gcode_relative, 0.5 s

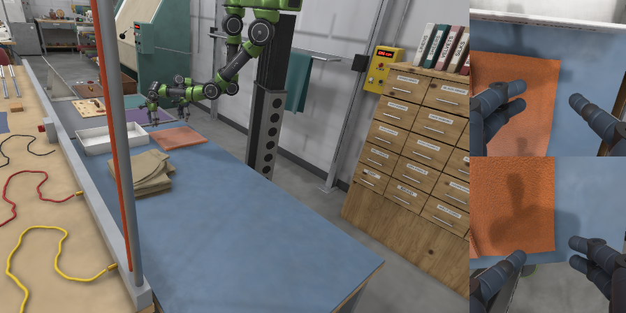R 380 -205 71, 0 0 -100, 32 -95 0, 46, tips 0 -32 145, 12 31 147, -12 31 146. L 587 -138 72, 0 1 -100, 32 -95 -1, 46, tips 0 32 146, 12 -31 147, -12 -31 147. Base. Camera 677 1522 737, -33 -82 -47, -94 33 8

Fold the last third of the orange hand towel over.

T1 G91 G1 X2.7 Y6.1 Z-28.7 A0.3 B0.0 C-0.7 S45.7
T2 G91 G1 X-0.4 Y6.1 Z-28.7 A1.1 B0.4 C-0.8 S46.0
